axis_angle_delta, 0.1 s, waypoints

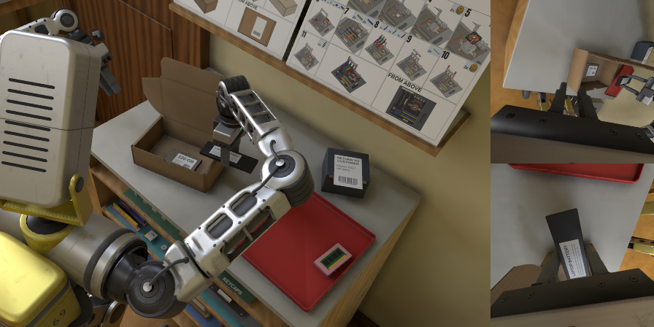R 489 -108 123, 0 0 -100, -100 -8 0, 47. L 488 276 169, 4 -57 -82, 6 -82 57, 22. Base. Camera -213 -483 929, 63 29 -72, 49 -87 7

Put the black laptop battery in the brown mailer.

right position: -0.2 11.9 -0.7; rotation: 0.02 -0.09 -1.00 2.9; gripper: 3.5
left position: -0.1 0.0 0.0; rotation: -0.50 -0.86 -0.14 0.4
base: 0.0 0.0 0.0
